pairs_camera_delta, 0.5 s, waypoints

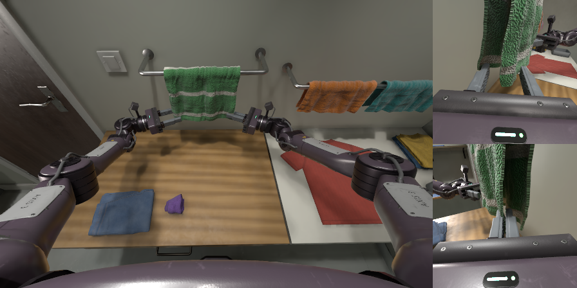R 57 -124 741, -92 -30 23, 38 -73 57, 3. L -170 -125 757, 93 -29 23, 37 73 -57, 52. Base. Head 0 52. Camera 1552, 0 -61 -79

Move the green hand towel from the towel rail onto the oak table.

R: position x=+0 y=+0 z=+0 rotation rx=+0.2 ry=+0.0 rz=+0.0 grip=-3 | L: position x=+15 y=+2 z=-1 grip=-18 | base forward=+0 left=+0 turn_left=+0.0 | head pan=+0.0 tilt=-0.1
